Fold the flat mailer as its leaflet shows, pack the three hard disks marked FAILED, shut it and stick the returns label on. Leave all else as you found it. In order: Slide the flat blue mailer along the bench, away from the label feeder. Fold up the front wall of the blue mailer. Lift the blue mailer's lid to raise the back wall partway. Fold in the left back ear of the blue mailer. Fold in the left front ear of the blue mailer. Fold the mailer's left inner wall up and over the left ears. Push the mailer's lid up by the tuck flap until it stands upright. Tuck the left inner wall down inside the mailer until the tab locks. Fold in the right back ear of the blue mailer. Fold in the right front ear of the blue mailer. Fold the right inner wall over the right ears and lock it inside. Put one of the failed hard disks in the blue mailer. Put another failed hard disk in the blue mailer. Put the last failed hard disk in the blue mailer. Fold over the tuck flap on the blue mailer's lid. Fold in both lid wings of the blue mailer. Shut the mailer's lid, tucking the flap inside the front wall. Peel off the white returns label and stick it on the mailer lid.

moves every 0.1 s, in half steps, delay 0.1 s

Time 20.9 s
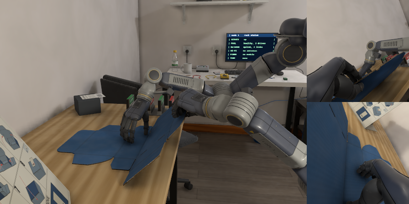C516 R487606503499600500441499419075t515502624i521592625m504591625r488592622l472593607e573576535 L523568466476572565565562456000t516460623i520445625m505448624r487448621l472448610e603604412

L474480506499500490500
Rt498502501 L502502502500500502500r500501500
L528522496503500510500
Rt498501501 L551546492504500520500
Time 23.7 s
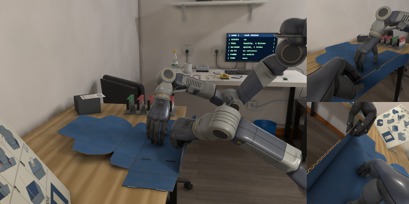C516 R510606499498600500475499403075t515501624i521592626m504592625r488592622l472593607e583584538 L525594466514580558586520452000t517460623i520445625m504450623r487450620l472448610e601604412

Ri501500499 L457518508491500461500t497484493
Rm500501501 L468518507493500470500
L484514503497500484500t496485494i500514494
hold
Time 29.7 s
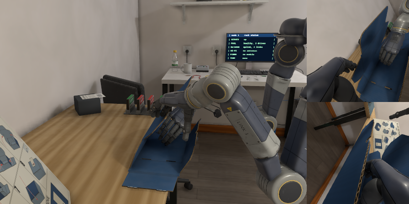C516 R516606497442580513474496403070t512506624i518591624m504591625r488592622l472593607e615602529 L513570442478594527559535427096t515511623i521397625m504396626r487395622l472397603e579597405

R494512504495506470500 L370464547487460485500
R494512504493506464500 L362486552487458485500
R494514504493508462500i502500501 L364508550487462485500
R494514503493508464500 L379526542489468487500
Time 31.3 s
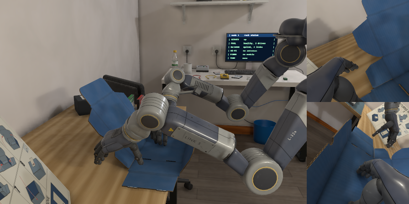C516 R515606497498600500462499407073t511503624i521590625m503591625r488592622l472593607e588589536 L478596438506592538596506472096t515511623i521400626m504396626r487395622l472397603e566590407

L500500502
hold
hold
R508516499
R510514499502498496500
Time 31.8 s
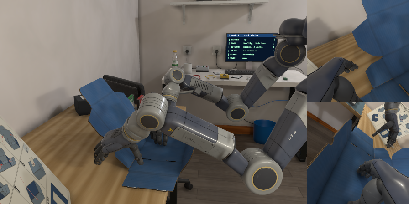C516 R515606498499600500463500407073t512503624i521591625m503591625r488592622l472593607e588589536 L478596438506592538596505472096t515511623i521400626m504396626r487395622l472397603e566590407

R512514499502494496500
R514512499
R514512499502496498500
R512510499502496498500
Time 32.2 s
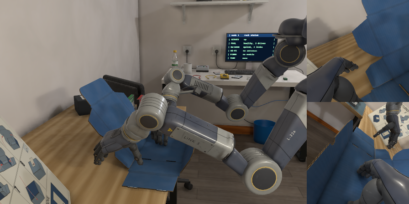C516 R516606497499600500465500406073t512503624i520592625m503592625r488592622l472593607e589589537 L478596438506593538596505472096t515511623i521400626m504396626r487395622l472397603e566590407

hold
hold
hold
R510512499500498496500e503498506
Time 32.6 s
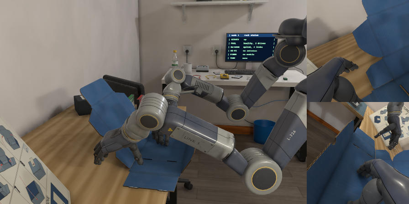C516 R516606497498600500466500406074t513503624i520592625m503592625r488592622l472593607e589590537 L478596438506593538596505472096t515511623i521400626m504396626r487395622l472397603e566590407

R512514499
R512514499502498496500
R514516499502496496500
R516516499
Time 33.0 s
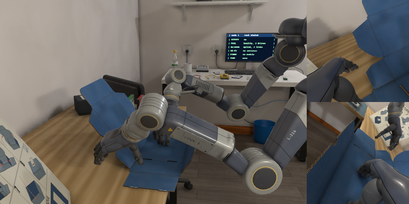C516 R517606497499600500467500406074t512503624i520592625m503592625r488592622l472593607e589589537 L478596438506592538596505472096t515511623i521400626m504396626r487395622l472397603e566590407

R514518497
hold
hold
L525532530503492494500t500492501i500500499m500503499r500504500l500502501
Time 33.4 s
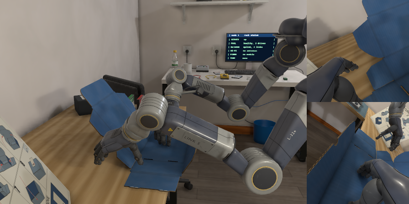C516 R518606497498600500467500406074t511503624i520592625m503592625r488592622l472593607e590590537 L478596438506593538596505472096t515511623i521400626m504396626r487395622l472397603e566590407

L547556554507488487500t500491501i500508499m500511499r500512500l500508504
L550526544503500492500t500492501m500512500l500507503
L542478517498516498500t500494500i500502499m500506500r500504500l500504502
L539460507498528500500t500498501i501496500m500500501r500503500l500503501
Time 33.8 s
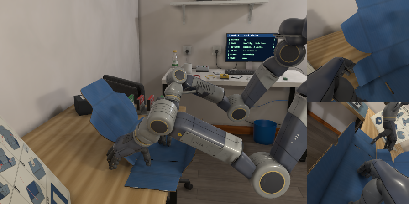C516 R518606497499600500467500405074t511502624i520592625m503592625r488592622l472593607e590590537 L487601446510591540597500474081t515502624i520406625m504406625r487406622l472404606e573594410

L535458509500534500500t500492501i501499501m499500500r500502500l500502501
L532464521500536500500t501484501i501506502m500503500
L529472532500536500500t501479500i500510502m500505500
L525488538500534500500t501482499i500510501m500506500
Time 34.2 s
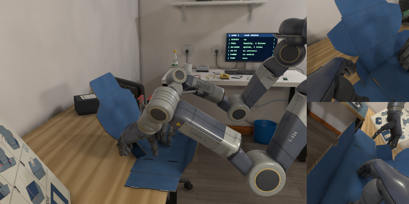C516 R518606497499600500467499405074t511502624i520592625m503592625r488592622l472593607e590590537 L494593449520591536587500451068t515490626i520406627m504408625r487407622l472406607e569592409

L522504540500530500500t500488498i500510499m500506500
L515512537500526500500t499518499i501497498m500498500
L510514527500520500500t499521500i502492498
L509502493498500500500i502489498
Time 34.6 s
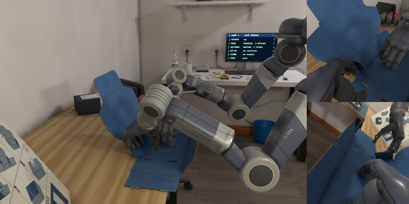C516 R518606497499600500467499405074t511502624i520592625m503592625r488592622l472593607e590590537 L498594457527591530575500433059t515486625i520414626m504411625r487408622l472406607e566590410

L507486459496478502500i501493498
L499482436491468507500
L498488426489466509500
L531500419494452504500i500502501
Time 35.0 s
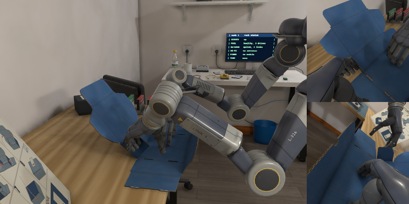C516 R518606497498600500467499405074t511502624i520592625m503592625r488592622l472593607e590590537 L498592447519594529584500446077t515498625i522405624m504408625r487408622l472406607e569592409

L571510418500436500500i500503502
L594530428502440498500
L596544448502450498500i500502501
L575538484500462498500
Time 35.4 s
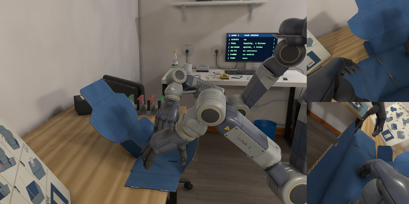C516 R518606497498600500467500405074t511502624i520592625m503592625r488592622l472593607e590590537 L516598430503594535599501490075t515498625i521407626m504408625r487408622l472406607e596603410

L550522516500470498500
L519506538500480500500
L498492544500484500500
L475484534500482498500
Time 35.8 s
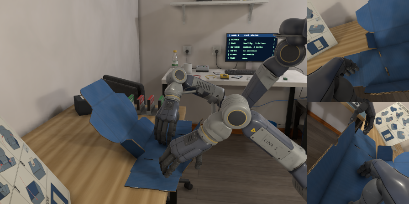C516 R518606497498600500467499405074t511502624i520592625m503592625r488592622l472593607e590590537 L521600435497594535600501507075t515498625i521408626m504408625r487408622l472406607e607604412

L458480524500480498500
L456478522500476500500
L462476525498474500500
L473476538500472500500t502499500
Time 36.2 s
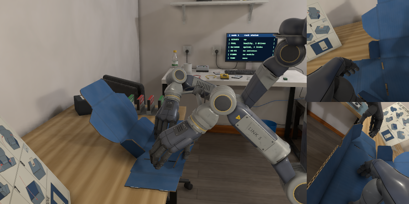C516 R518606497499600500467499405074t511502624i520591625m503592625r488592622l472593607e590590537 L512595441491594533597500526076t513499624i521408626m504408625r487408622l472406607e594603412

L484480548500470500500
L500488552500470500500
L515496553500472500500t503500500
L524504546502476498500
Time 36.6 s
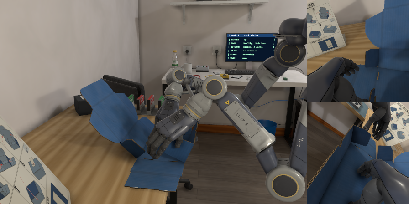C516 R518606497499600500467499405074t511502624i520592625m503592625r488592622l472593607e590590537 L510592450485594531590500544074t514497624i521408626m504408625r487408622l472406607e588601415

L529510536503480494500t503501500
L520508520504488496500
L506502505502496498500
L502500500t501502500
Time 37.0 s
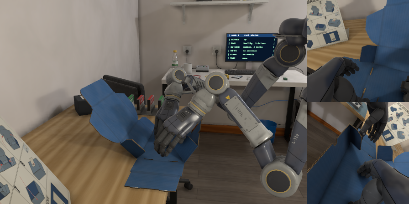C516 R518606497499600500467499405074t511502624i520592625m503592625r488592622l472593607e590590537 L515594457483594531584497555074t516497624i521408626m504408625r487408622l472406607e587600418

hold
L498498496500504500500t500507500i500496500m500496500r500496500l500497499
L478490472498516504500t500515499i500490500m500487500r500490500l500491496
L457480445495530506500t500526492i500481494m500480496r500480496l500486492
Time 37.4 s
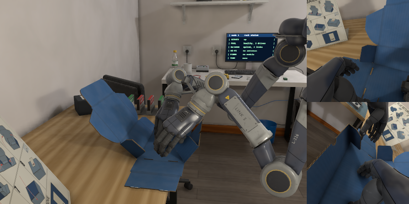C516 R518606497499600500467499405074t511503624i520592625m503592625r488592622l472593607e590590537 L513593454484594531586498550086t517504625i522403626m504404626r487403622l472402606e587600417

L458484433485552507500t499528487i499481491m500480493r500479493l499480486
L474494432477566510500t500527482i500472482m500478487r500475486l498480483
L521510438485556513500t498515487i500481487
L566522448501542514500t499505494i500487490m500488491
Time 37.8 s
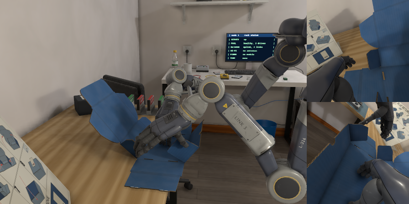C516 R518606497499600500467500405074t511502624i520592625m503592624r488592622l472593607e590590537 L507591441490596525599507515096t516534610i521377613m504380616r487378612l471383592e586600413

L586530452507534515500t499501498m500492494r500494495
L586532452509532515500m500495496l499496496
L580536453509532513500
L576540455507534511500l499496496
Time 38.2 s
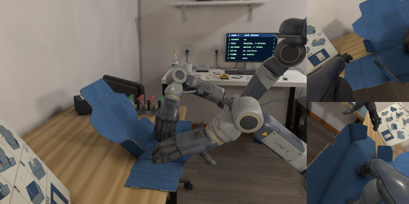C516 R518606497498600500467499405074t511502624i520592625m503592625r488592622l472593607e590590537 L527599429486593535597519487096t515536606i521370607m504370608r487369605l470378588e619604414

L573548458507534511500l499496496
L567554458509534513500
L559564461509534515500
L545574464509532513500
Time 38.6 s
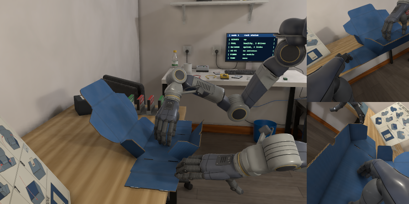C516 R518606497498600500467499405074t511502624i520592625m503592625r488592622l472593607e590590537 L540608421487589543590529468096t515536606i521370607m504369608r487369605l470376585e630601421

L518584472509532513500
L488584481509532513500
L458554498505520508500
L441514509498508502500
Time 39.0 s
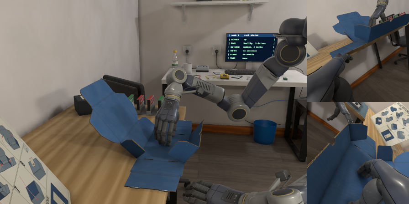C516 R518606497499600500467500405074t511502624i520591625m503592624r488592622l472593607e590590537 L540626416489585552577541451096t515536606i521370607m504369608r487369605l470376585e624603420

L454476506494504503500
L478452496491506507500
L483442489481512516500
L477440490474516522500
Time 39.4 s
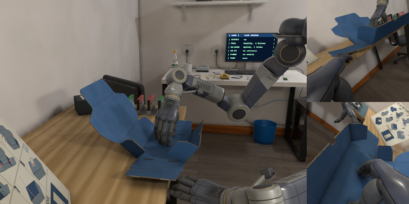C516 R518606497498600500467499405074t511502624i520592625m503592625r488592622l472593607e590590537 L533620416488587548573541445096t515536606i521370607m504370608r487369605l470376585e618604417

L472438498470518527500
L473436510468516529500
L478436522472512526500
L484442527476510524500m499499499
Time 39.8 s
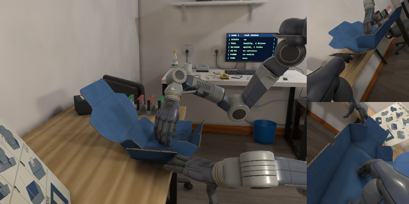C516 R518606497499600500467499405074t512502624i520592625m503592625r488592622l472593607e590590537 L526605417472592528555539426096t515536606i521370607m504370608r487369605l470376585e610604414

L492466519
L497488506496502504500
hold
Lm501500500
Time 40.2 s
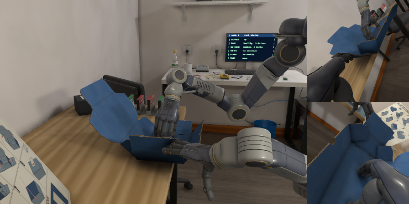C516 R518606497499600500467500405074t512502624i520592625m503592624r488592622l472593607e590590537 L525600419467592522551537422096t515536606i521371607m503369608r487369605l470376585e608604413

L500494504502498496500t500496503i500504503m501505504r500505504l501504505
L494470521509488467500t500489509i500512510m500512510r500513510l502511511
L487446539521474442500t500488510i500512510r500513510l502511511e415490471
L492450553532460449500i501512509m500512509r500513509l501511509
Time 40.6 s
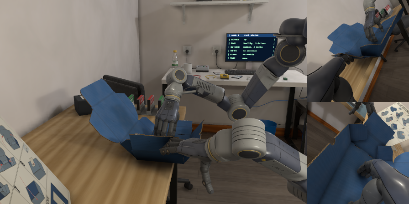C516 R518606497498600500467499406074t511502624i520592625m503592625r488592622l472593607e590590537 L524596422481595526561532428096t515530612i521378614m504377614r487377611l471383593e604604412

L505466564540448472500t500494504i501513508m500512508r500512508l500509507
L512476575545438490500t500495502i501507504m500511507r500505503l500504503
L509482580546434500500t500495502i500505503m500505503r500505503l500504503
L508494568542454520500t500494503m500504502r500503501
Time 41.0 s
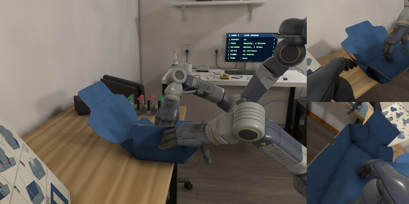C516 R518606497499600500467500405074t512502624i520592625m503591625r488592622l472593607e590590537 L525589437483586548589534470096t515521618i521393623m504390624r487389619l472393600e609605413

L508506551532476545500t500495503m500501500e658464515
L507512540524482548500t500499500i501504501m500504501e633456511
L507512536514472527500t500490502i501508502m500505501e591460508
L499502540508472503500t500482503i501511503m500507501e542478522
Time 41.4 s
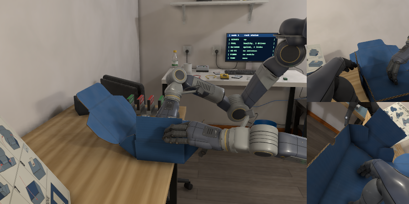C516 R518606497499600500467500405074t512502624i520592625m503592624r488592622l472593607e590590537 L525589448452565559580560499096t515516621i520394624m504393625r487392621l472395602e641598416

L477486538505490488500i500510503m500505501
L456484526500508476500t501505500i501494498m500496499
L449490516494512476500t502511499i501488496m500494499
L457496514490512481500t502511499i502487496
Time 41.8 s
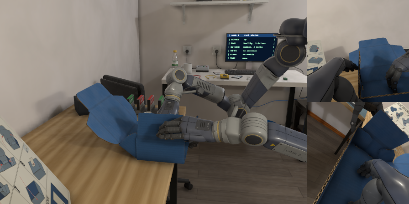C516 R518606497499600500467500405074t511502624i520592625m503592624r488592622l472593607e590590537 L519587455456569557586551504096t514509623i520399625m504396625r487392621l472395602e636600419

L475500516483514485500t502504499i501492497m500498500
L489502517475514486500t501497501i501499500r500504501l500503502
L493506517471512484500t500489503i500506502m500501500r500505501
L493510517468508481500i500506502m500502500
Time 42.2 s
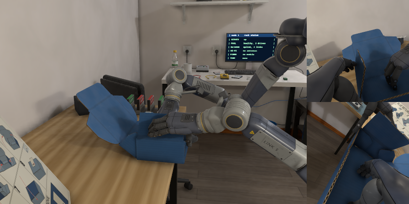C516 R518606497498600500467500405074t511502624i520592625m503592625r488592622l472593607e590590537 L515587458470582550591540489096t515518621i521389622m504393625r487394621l472396603e614604411

L493512515470504480500t500490503i500507503m500503501r500504500l500502501
L495514510476502482500t500492503i500507503
L497514508485502483500t500492503
L499514506493504485500t500494502
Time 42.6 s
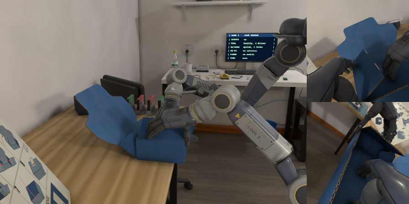C516 R518606497498600500467500405074t511502624i520592625m503592625r488592622l472593607e590590537 L514589459481592534594527481096t515513623i522392623m504394625r487399621l472399604e597603406

L500514504497504488500t501496501i499503501m500501501
Lt501497501
Li500501500
Lt500499500
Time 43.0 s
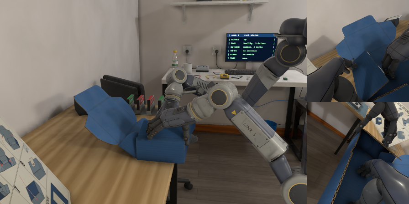C516 R518606497498600500467500405074t511502624i520592625m503592625r488592622l472593607e590590537 L514589459484593533595524479096t515512623i521394624m504393625r487399621l472399604e593602406

R508510499
R508488499 Li500499500
R506458501 Lt500499501m499500501
R500418504t501499500
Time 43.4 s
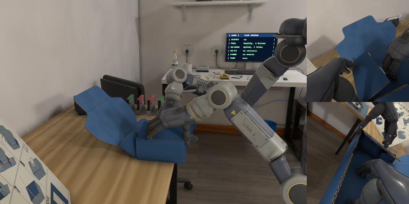C516 R519604497500600500468500405074t514503624i521591625m503592625r488592622l472593607e589589537 L514589460484593533595523479096t515513623i521395625m505393625r487399621l472399604e592602406

R495394508500504500500
R485386515498518502500i500501500
R475388518497532506500 Lt500498501
R464394523495544508500
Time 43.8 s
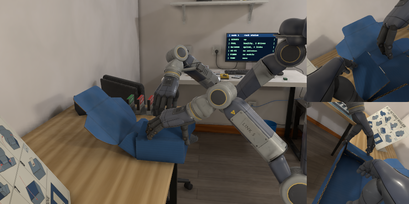C516 R517581499499600500459499409075t515502624i521592625m504592625r488592622l472593607e580581540 L514589460485593532595523479096t515514622i522394624m504392625r487399621l472399604e592602406

R450400528493550509500
R434410532493552509500
R423422535493552509500
R411436538493552509500
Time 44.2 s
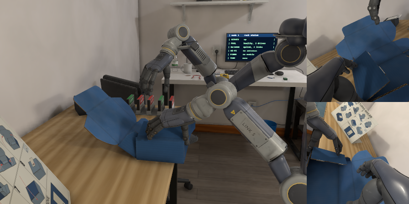C516 R504560506491600496428491431075t515502624i521592625m504592625r488592622l472593607e572571541 L514589460485593532595523479096t515513623i522394624m504392625r487399621l472399604e592602406

R405452538495552508500
R401468537495550510500
R401482537495548510500e479464494
R403496536495548508500
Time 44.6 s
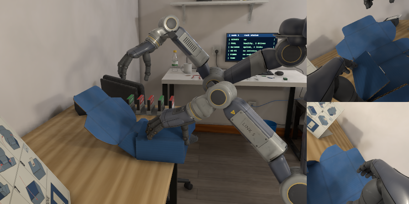C516 R482550514484599496408484463075t515502624i521592625m504592625r488592622l472593607e565560540 L514589460485593532595523479096t515513623i522394624m504392625r487399621l472399604e592602406

R407504534497544508500
R412512530497536508500
R418518525499528506500
R426524522500514504500
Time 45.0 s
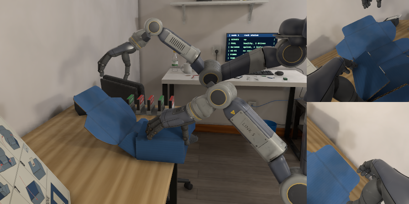C516 R462551521478598498403478493075t515502624i521592625m504592625r488592622l472593607e561552537 L514589460485593532595523479096t515513623i522394624m504392625r487399621l472399604e592602406

R441524517
R469516511
hold
hold
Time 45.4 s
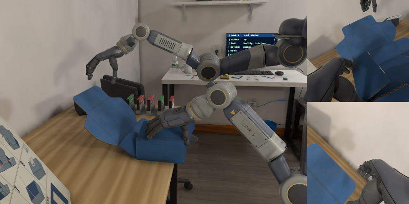C516 R452554524477597499403477497075t515502624i521592625m504592625r488592622l472593607e558545533 L514589460485593532595523479096t515513623i522394624m504392625r487399621l472399604e592602406

hold
hold
R500502500
R500502500
R500502500
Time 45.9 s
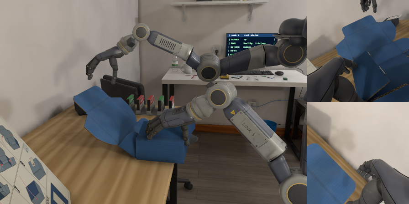C516 R452554524477597499403477496075t515502624i521592625m504592625r488592622l472593607e558545533 L514589460485593532595523479096t515513623i522394624m504391625r487399621l472399604e592602406

hold
hold
R498530502500502500500
R494558504500502498500
R496560502
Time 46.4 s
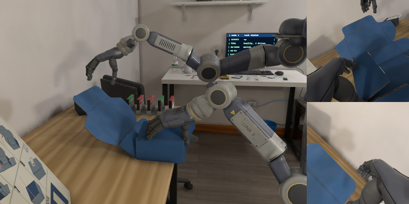C516 R451557524477597500403477497075t515502624i521592625m504592625r488592622l472593607e558547533 L514589460485593532595523479096t515513623i522394624m504391625r487399621l472399604e592602406

R502542500
R512522499
R524502496
R551466488500500504500
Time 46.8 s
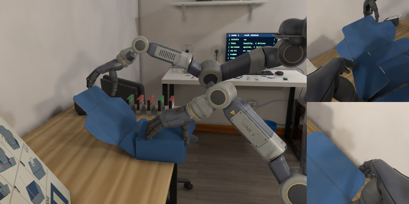C516 R452566524478597500403478497075t515502624i521592625m504592625r488592622l472593607e560554534 L514589460485593532595523479096t515513623i522394624m504391625r487399621l472399604e592602406

R581434483499500506500i500499500
R603426479498500504500e524534528
R612430476500500504500i501497500
R620442472
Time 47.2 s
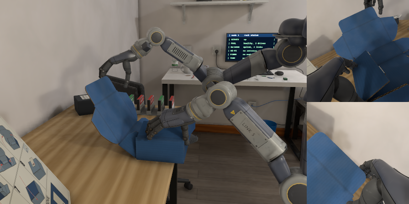C516 R467555521474596499404474498076t515502624i521593625m504592625r488592622l472593607e564561538 L514589460485593532595523479096t515513623i522394624m504391625r487399621l472399604e592602406

R626454471500498502500
R624466473500500502500
R620478474500500502500i500498501
R612490474
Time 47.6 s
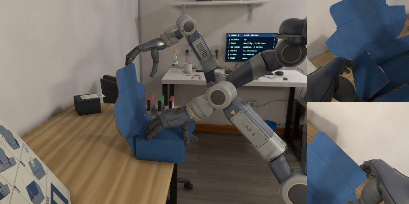C516 R497544514469595500405469498075t515502624i522592625m504592625r488592622l472593607e570569540 L514589460485593532595523479096t515513623i522394624m504391625r487399621l472399604e592602406

R604498477500498500500e514518503
R591506480e512516503
R575510484500500498500e510514499
R545508490i499500500
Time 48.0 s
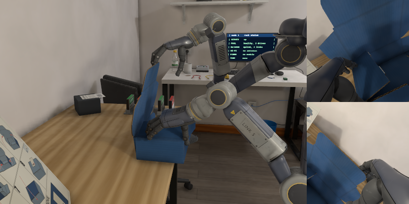C516 R518544509468595499405468497074t515502624i521591626m504592625r488592622l472593607e573573540 L514589460485593532595523479096t515513623i522394624m504391625r487399621l472399604e592602406

hold
hold
Ri500499500
hold
